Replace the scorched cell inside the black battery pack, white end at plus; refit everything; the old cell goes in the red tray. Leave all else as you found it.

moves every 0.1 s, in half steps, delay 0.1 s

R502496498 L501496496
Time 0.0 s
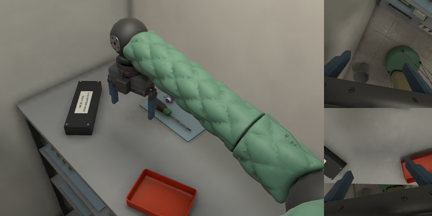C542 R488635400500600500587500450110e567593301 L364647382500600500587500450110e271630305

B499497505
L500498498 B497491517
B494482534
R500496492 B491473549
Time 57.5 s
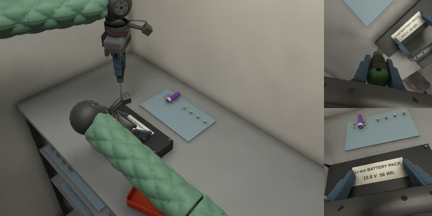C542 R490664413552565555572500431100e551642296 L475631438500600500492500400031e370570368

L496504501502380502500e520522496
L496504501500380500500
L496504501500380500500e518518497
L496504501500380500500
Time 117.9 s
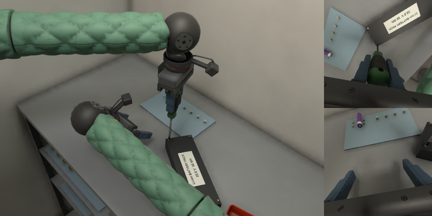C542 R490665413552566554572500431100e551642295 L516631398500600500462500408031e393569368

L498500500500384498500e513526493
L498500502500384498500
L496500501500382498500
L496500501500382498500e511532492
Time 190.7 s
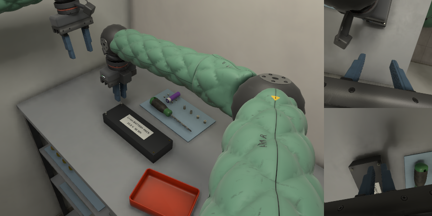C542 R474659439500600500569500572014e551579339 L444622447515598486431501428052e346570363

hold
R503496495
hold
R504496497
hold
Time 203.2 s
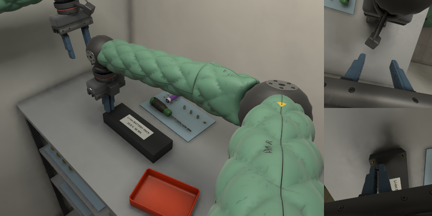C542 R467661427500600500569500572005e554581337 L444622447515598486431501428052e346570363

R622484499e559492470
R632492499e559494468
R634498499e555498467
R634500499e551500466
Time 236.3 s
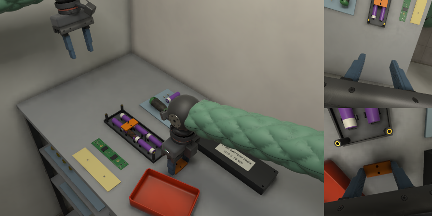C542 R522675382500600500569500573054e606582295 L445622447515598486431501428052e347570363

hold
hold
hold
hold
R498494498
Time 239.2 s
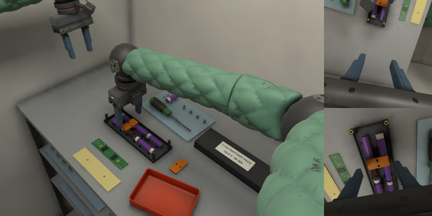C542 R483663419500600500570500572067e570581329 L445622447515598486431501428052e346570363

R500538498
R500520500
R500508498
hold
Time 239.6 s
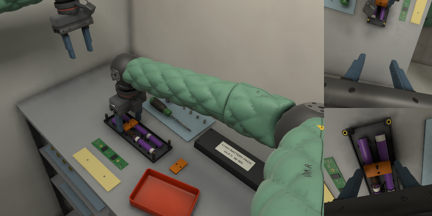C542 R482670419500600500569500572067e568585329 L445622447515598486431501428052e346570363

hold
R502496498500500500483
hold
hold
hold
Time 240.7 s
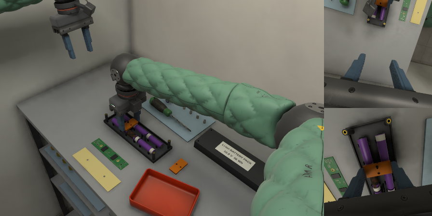C542 R482669419500600500569500572054e568585329 L445622447515598486431501428052e346570363

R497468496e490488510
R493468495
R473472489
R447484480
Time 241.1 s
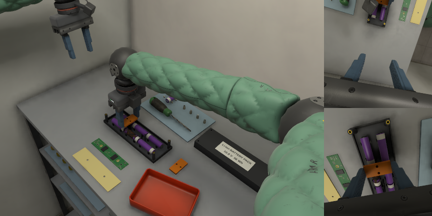C542 R482664418500600500569500572054e569582329 L445622447515598486431501428052e346570363

R419494469
R399500462e438518528
R390508458e430522530
R393516459e426526528
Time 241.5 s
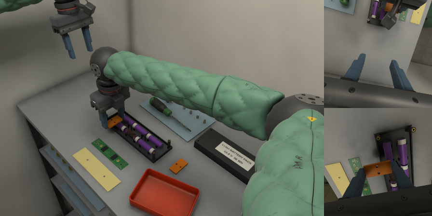C542 R467663413500600500569500572054e563583332 L445622447515598486431501428052e346570363

R412532466e432534519
R432542474e439536514
R462546483
R486540490
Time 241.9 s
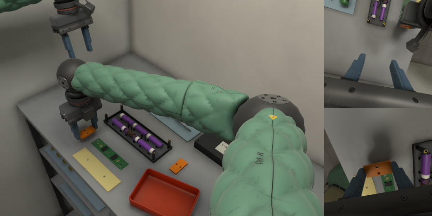C542 R448669406500600500569500572054e551588336 L444622447515598486431501428052e346570363

R497526494
R501512496
hold
R502498498
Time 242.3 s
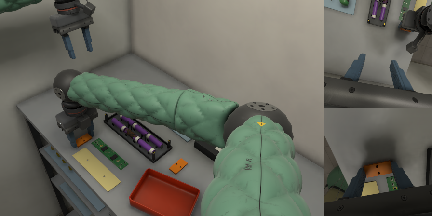C542 R446676405500600500569500572054e549592336 L445622447515598486431501428052e346570363

hold
hold
R502498498500500500510
hold
hold
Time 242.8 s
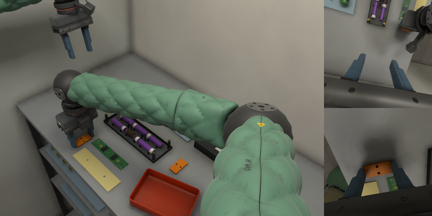C542 R446676405500600500569500572054e549592336 L444622447515598486431501428052e346570363

hold
hold
R502492498
R502486498
R502474498
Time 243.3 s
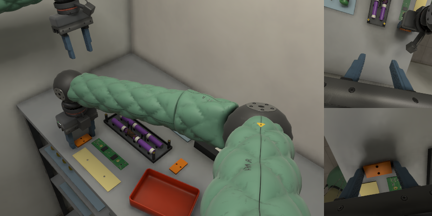C542 R446675405500600500569500572064e549592336 L444622447515598486431501428052e346570363

R504466497 L503498495498500500522
R516456499 L512506490495500497500
R533450502 L526518479490500490500
R560452505e537474493 L550538462482500481500
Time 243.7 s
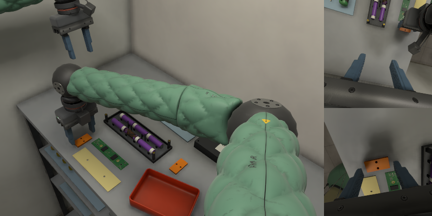C542 R447670405500600500569500572064e551589336 L445623446516598485431500428054e347571363

R587458508500500500460e552474484 L571556446472500471500
R608474510500500500460e560482474 L586568437465500466500
R614486511500502500460e561492468 L589572434464500462500
R610496510e553496469 L587576435467500466500
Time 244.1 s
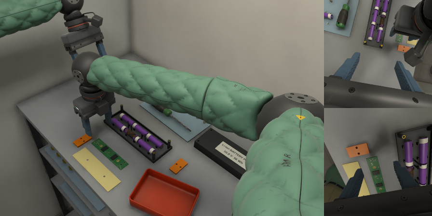C542 R463662407500600500569500572064e563583332 L458633437533589468431500428074e352583361

R598500510e544496473 L577580436470500469500
R573500507e527498483 L569582446479500477500
R545500502500500500461e511502492 L553582457490498488500
R518498499 L533562471
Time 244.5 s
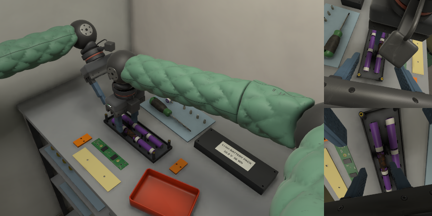C542 R483662410500600500569500572038e575581326 L475651425550571451431500428074e362601356

R504498499 L519540482500500498500
L507518493
L501504496500500500500
hold
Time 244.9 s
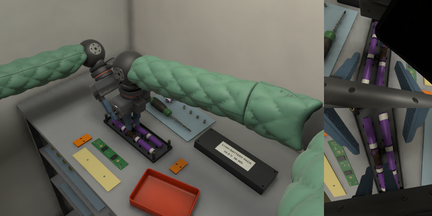C542 R486662410500600500569500572021e577581324 L480661421552569450431500428074e367606354

L498496498
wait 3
R496496499 L496496499
hold
hold
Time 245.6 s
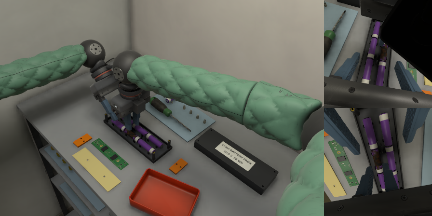C542 R486662410500600500569500572021e576581325 L480661422552570450431500428074e367606354

hold
R499502496 L503502493
R499510496 L506508489
R500522498 L511520484
R500528498 L513528481
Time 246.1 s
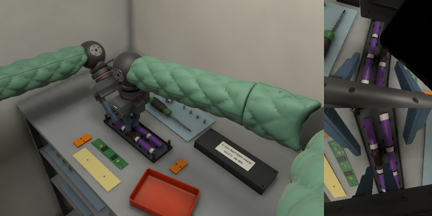C542 R486663410500600500569500572021e576581324 L481662421552570450431500428074e367607354

R500530498 L515536483e538512497
R500526498 L510534486e536508499
R500524498 L504532491
R500518498 L499528496
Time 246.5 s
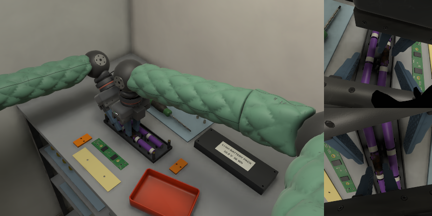C542 R486670410500600500569500572021e575585324 L484669418552569450431500428074e369610353

R498512498 L497524496
R498506498 L497524496
L497528496
L497530496
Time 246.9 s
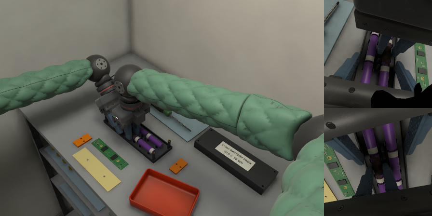C542 R486673410500600500569500572021e574586324 L484672418552569450431500428074e371611352

hold
L499530494
hold
R498496498500500500479
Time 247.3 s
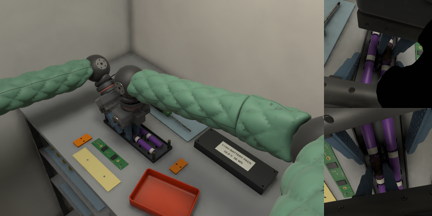C542 R486673410500600500569500572021e574587324 L484672418553568450431501428075e372611352

hold
hold
hold
hold
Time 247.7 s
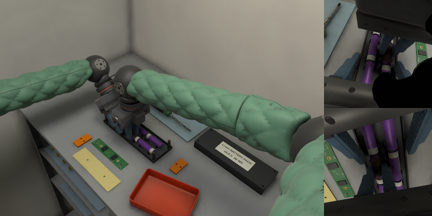C542 R486673410500600500569500572016e574587324 L484672418554568450431502428074e372611352

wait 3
R502498500
hold
hold
R502496500 L497530493
R502492500 L497532493
R502488500 L496534491
R502482500
R500478500
R500476500
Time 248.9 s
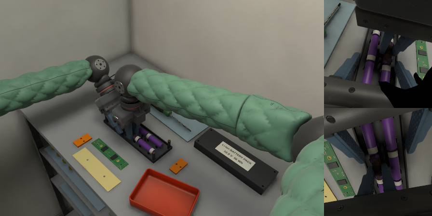C542 R486672410500600500569500572016e574586324 L484672418554568450431502428074e372611352

R500476500
R500480500
R500488498
R500492498
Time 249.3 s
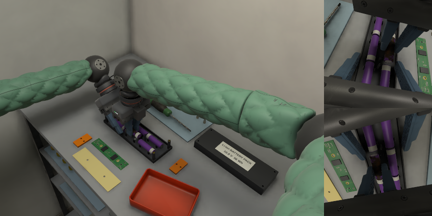C542 R486668410500600500569500572016e575585324 L484672418554568450431502428074e372611352

hold
hold
hold
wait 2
R498500500
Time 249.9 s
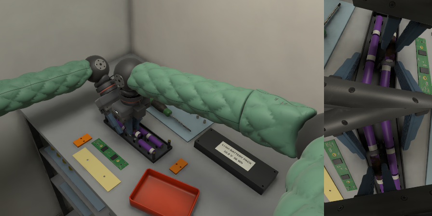C542 R486667410500600500569500572016e575584324 L484672418554568450431502428074e372611352

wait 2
R500498498
hold
R500496498
R500492500 L497530493
R500484498 L497524493
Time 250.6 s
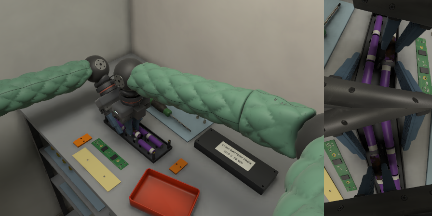C542 R486668410500600500569500572016e575585324 L484672418554568450431502428074e372611352

R501472494e499486506 L495512495
R504464487500504500500 L494496499
R513464463500514500500 L487474507
R524474432500526500500 L479450516
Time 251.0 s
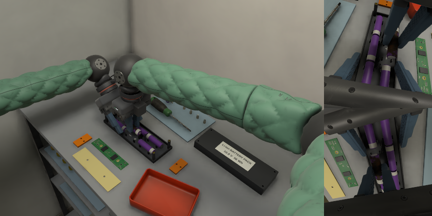C542 R487663409500600500570500571016e577582324 L484672418553568450431501427074e371611352

R537482403500536500500 L468428522505500507500e494456523
R545490384500544500500 L455420529510500510500e487446527
R549496375500548500500 L440414540517500515500e481436530
R548498379498548500500 L433418545520502521500
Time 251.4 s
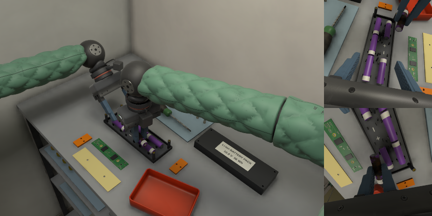C542 R494660392500600501585500553016e591581313 L478660424550573453431500427074e365604355

R550502378498548500500e563504423 L424416551525502526500
R547504383498546498500 L424416551526500528500
R543510394498542498500 L423414553526500528500
R536520410498536500500 L422414551525500526500
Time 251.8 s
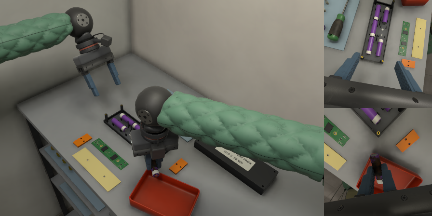C542 R505660367500600501598500521016e606581295 L463643434536587466431500428074e355589360

R523536439500524500500 L426418549525500526500e488426521
R512550465500514500500 L433424545523500524500
R501550485e490522502 L449442534517500517500
R499540496 L467466520510500510500
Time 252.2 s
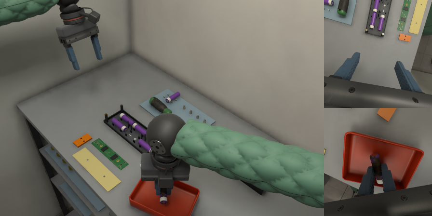C542 R511668353500600500600500502016e612585284 L447625445518597483431500428074e347571363

R498524500 L483484507
R498514498
hold
hold
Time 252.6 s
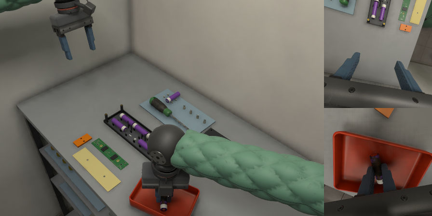C542 R511673354500600500600500502016e611587284 L445622447515598486431500428074e347570364

hold
hold
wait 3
L498500498
hold
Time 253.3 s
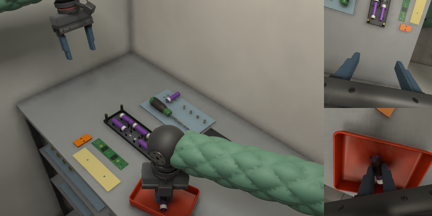C542 R511673354500600500600500502016e611587284 L445622447515598486431500428074e346570363

L497498496
hold
R500498498500500500512
hold
